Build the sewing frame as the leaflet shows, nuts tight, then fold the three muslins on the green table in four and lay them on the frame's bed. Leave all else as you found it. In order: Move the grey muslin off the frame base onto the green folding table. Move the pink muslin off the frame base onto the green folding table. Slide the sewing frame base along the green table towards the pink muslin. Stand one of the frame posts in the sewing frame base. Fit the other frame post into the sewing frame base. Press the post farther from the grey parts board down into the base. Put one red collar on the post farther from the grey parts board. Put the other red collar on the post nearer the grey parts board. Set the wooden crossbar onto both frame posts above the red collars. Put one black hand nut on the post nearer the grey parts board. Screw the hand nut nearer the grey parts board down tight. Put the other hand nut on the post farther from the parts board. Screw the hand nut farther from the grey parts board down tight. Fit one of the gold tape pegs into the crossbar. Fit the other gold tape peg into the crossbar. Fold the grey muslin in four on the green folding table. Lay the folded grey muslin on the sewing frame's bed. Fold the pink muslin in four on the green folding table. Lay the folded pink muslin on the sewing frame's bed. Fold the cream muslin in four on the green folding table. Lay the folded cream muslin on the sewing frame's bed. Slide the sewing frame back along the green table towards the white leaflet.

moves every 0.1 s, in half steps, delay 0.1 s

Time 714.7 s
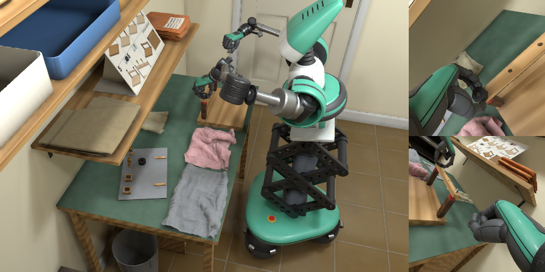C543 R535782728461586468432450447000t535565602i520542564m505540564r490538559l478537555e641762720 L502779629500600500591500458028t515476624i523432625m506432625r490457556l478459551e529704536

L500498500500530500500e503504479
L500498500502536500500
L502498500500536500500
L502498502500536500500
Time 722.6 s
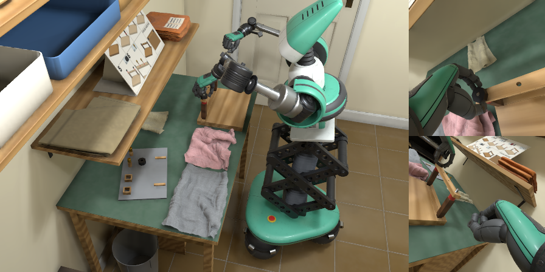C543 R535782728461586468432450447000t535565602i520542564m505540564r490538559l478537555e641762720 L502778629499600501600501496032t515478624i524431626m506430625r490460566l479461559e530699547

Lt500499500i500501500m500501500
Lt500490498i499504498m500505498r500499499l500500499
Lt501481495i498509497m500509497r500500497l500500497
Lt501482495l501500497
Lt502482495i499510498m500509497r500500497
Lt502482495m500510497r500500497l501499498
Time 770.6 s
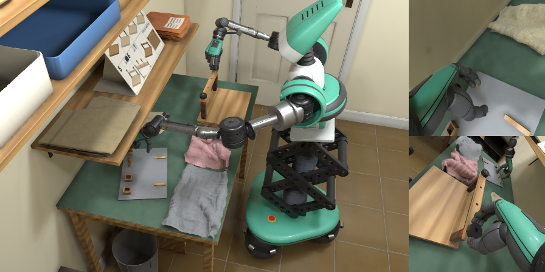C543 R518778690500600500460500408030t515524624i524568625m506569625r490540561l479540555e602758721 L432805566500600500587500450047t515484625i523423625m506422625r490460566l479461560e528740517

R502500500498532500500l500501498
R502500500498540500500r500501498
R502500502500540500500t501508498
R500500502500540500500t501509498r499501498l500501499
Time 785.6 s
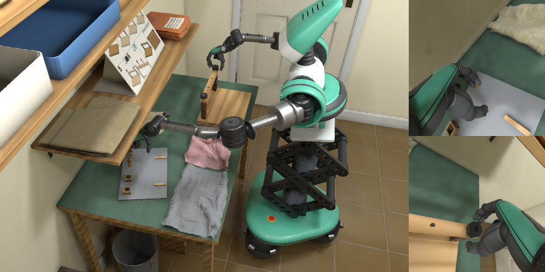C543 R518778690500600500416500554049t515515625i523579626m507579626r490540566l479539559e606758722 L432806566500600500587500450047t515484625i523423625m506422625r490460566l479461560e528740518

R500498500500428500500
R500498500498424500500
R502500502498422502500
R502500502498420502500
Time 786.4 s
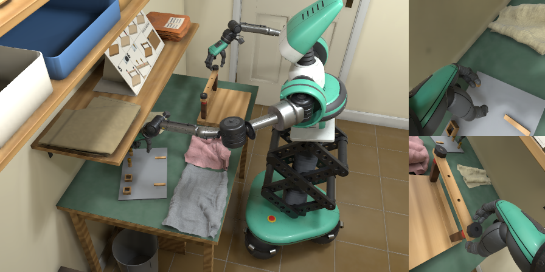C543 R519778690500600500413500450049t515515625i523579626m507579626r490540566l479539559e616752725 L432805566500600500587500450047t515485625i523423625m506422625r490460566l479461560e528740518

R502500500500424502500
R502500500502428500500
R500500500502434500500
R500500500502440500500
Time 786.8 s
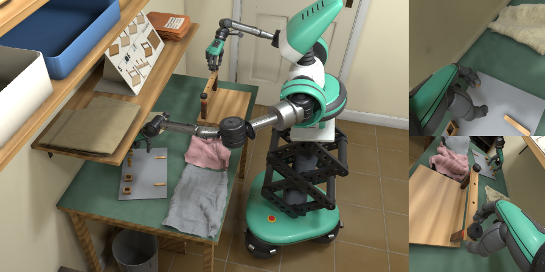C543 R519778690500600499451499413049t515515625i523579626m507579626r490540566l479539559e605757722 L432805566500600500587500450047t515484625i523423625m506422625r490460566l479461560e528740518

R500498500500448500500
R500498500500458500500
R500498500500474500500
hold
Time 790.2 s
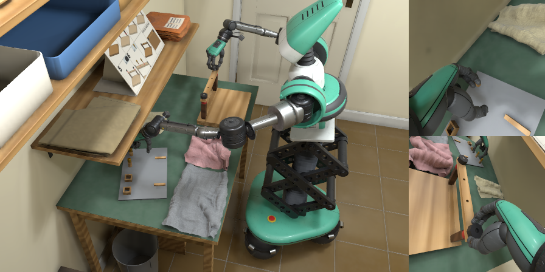C543 R518778690500600499424500435028t516525624i524567626m506570626r490542556l478542551e613754724 L432806565500600500587500450047t515484625i523423625m506422625r490460566l479461560e528740517

R502500502500542500500
R501500504500540500500
R501500504500540500500
R501500504500542500500
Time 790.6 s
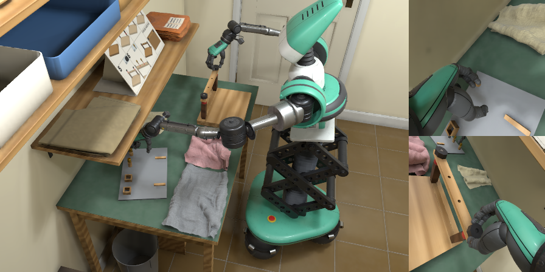C543 R518778690500600499409499459028t516525624i524567626m506570626r490543556l478542551e617752726 L432806565500600500587500450047t515484625i523423625m506422625r490460566l479461560e528740517

R503500504500542500500
R503502504502542498500
R501502504502542498500t499510498i499494498
R501500504500542498500
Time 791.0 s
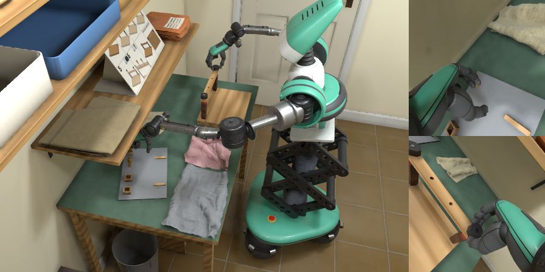C543 R518778690499600499401499488028t516525624i524567626m506570626r490543556l478542551e618751726 L432806565500600500587500450047t515484625i523423625m506422625r490460566l479461560e528740517

R501500504500542500500
R501502504500542500500
R501502504502542498500
R503500504502542498500
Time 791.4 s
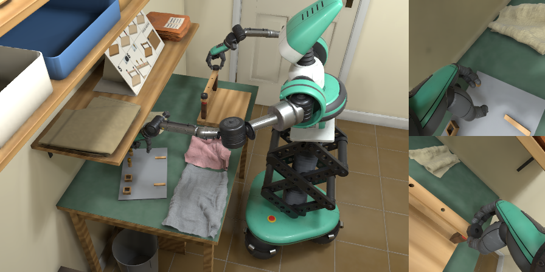C543 R518778689499600499401499517028t516525624i524567625m506569626r490543556l478542551e616753725 L432806565500600500587500450047t515484625i523423625m506422625r490460566l479461560e528740517

R501500504502542498500
R501502504500542498500
R501502504500542498500
R503502504502542500500e466510487
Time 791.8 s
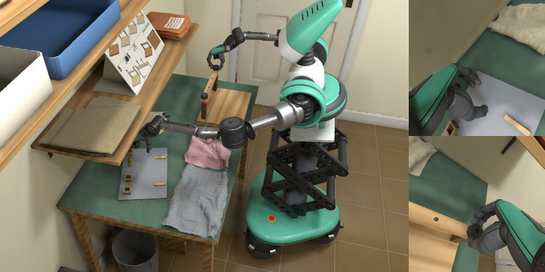C543 R518778689499600499411499545028t516524625i524567625m506569626r490543556l478542551e609756723 L432806565500600500587500450047t515484625i523423625m506422625r490460566l479461560e528740517

R503502504502542498500
R501502504500542498500
R501502504500538498500t498511497i499495499
R501500504502526498500
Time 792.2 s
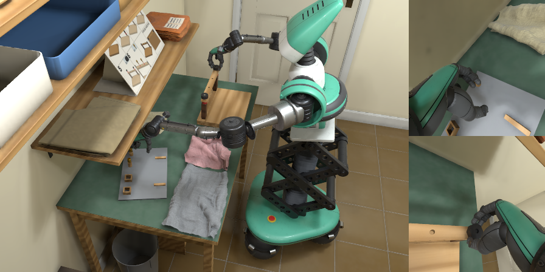C543 R518778690499600500428499569028t516524625i524566625m506569626r490543556l478542551e602759720 L432806565500600500587500450047t515484625i523423625m506422625r490460566l479461560e528740518

R502502502
hold
R503500504500500500500
R503500504
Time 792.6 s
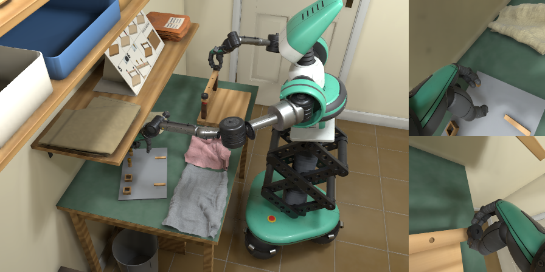C543 R518778690499600500436499577028t514523624i524565625m506568626r490543556l478542551e598760718 L432806565500600500587500450047t515484625i523423625m506422625r490460566l479461560e528740518

Rt500509499i500497500m500495499
Rt500503500i500499500m500498500
Rt500499500i500501500m500501500
R502502502i500502500m500502500
Rt500499500i500503500m500503500
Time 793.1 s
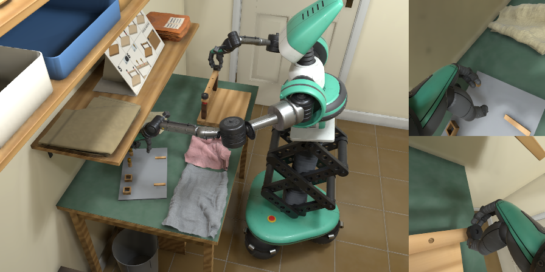C543 R518778690499600500436499577031t515521625i524566625m506569626r490543556l478542551e599760719 L432806565500600500587500450047t515485625i523423625m506422625r490460566l479461560e528740518

Rt499498500i500503500m500503500
Rt499495500i500507500m500507500r500499501l500499501
Rt500492499i500509500m500508499r500498504l500499504
Rt500495500i500508500r500499503l500499503
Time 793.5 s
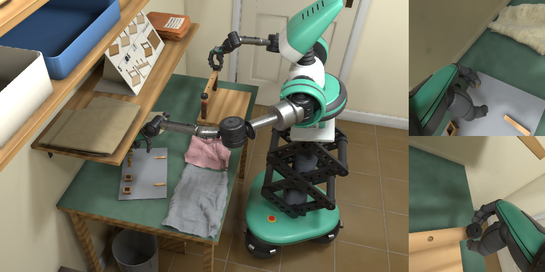C543 R518778690499600500436499577040t514518625i524572625m506574626r490542557l478541552e599760719 L432806566500600500587500450047t515484625i523423625m506422625r490460566l479461560e528740518

Rt501498500r500499507l501499506
Rl501499504
Rl501499504
Rr500500502
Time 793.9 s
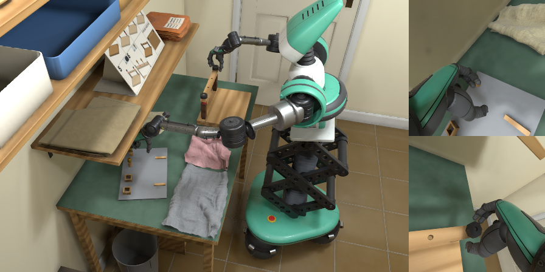C543 R518778690499600500436499577049t515514624i524578625m506579625r490540564l479539558e599760719 L432806566500600500587500450047t515484625i523423625m506422625r490460566l479461560e528740518

Rr500500502
Rl500500501
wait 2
R500498500500482500500
R500498500500464500500
R502498502500452500500
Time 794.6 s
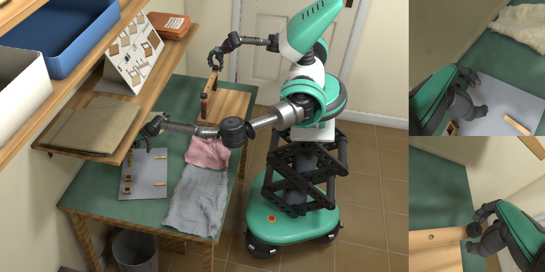C543 R518778690499600500433500574049t515515624i524578625m506579625r490540566l478539560e600760719 L432806565500600500587500450047t515484625i523423625m506422625r490460566l479461560e528740518

R502498502500446500500
R502498500500438502500
R502498500500432502500
R502498500500428502500
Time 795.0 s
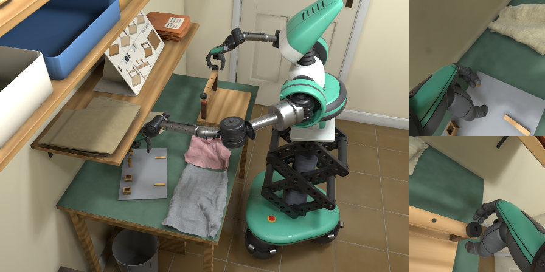C543 R518778690500600500410500543049t515515624i524578625m506579625r490540566l479539560e609756723 L432806566500600500587500450047t515484625i523423625m506422625r490460566l479461560e528740518

R500498502498426500500
R500500502498422500500
R500500502500420502500e513488504
R500498500500418502500
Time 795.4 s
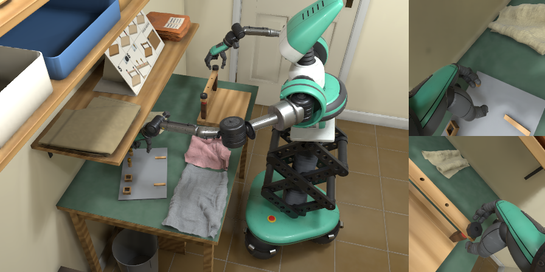C543 R519778690500600500400500492049t515515624i524578625m506579625r490540566l479539560e618751726 L432806566500600500587500450047t515484625i523423625m506422625r490460566l479461560e528740518

R500498502500418502500
R500498500500420502500
R500500500500422500500
R500500500500426500500
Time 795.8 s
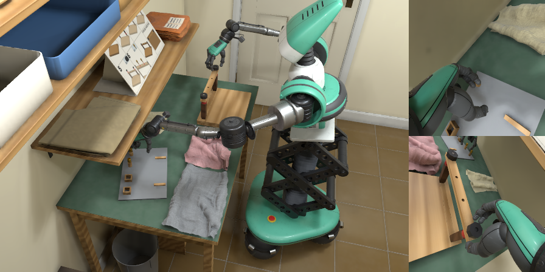C543 R519778690500600500421499438049t515515624i524578625m506579625r490540566l479539560e614753725 L432805566500600500587500450047t515484625i523423625m506422625r490460566l479461560e528740517

R500500500500428500500
R500500500502434500500
R500500500502440500500
R500500500502448500500
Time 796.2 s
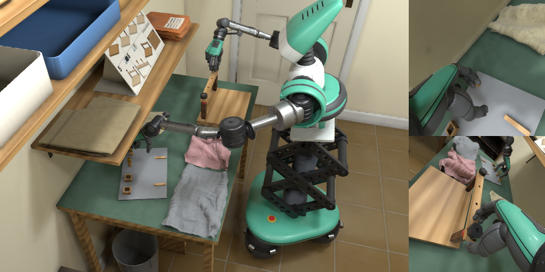C543 R519778690500600499462499408049t515515624i524578625m506579625r490540566l479539560e602758721 L432806566500600500587500450047t515484625i523423625m506422625r490460566l479461560e528740517

R502500500500458500500
R502498500500474500500
hold
hold
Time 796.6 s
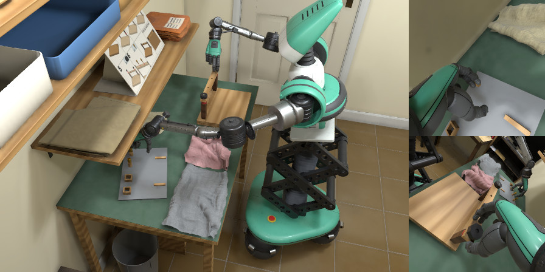C543 R519778690501600499491499400049t515515624i524578625m506579625r490540566l479539560e594758718 L432806566500600500587500450047t515484625i523423625m506422625r490460566l479461560e528740517

R500500500
hold
R500500500
hold
R500502502
hold
R500500500
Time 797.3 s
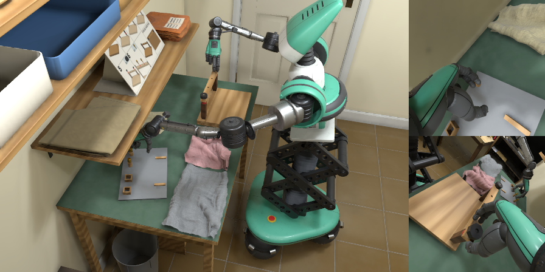C543 R519778690501600499491499400049t515515624i524578625m506579625r490540566l479539560e594758718 L432806566500600500587500450047t515484625i523423625m506422625r490460566l479461560e528740517

hold
hold
Rt500505500i500495500m500495500
hold
Rt500505500i500495500m500495500
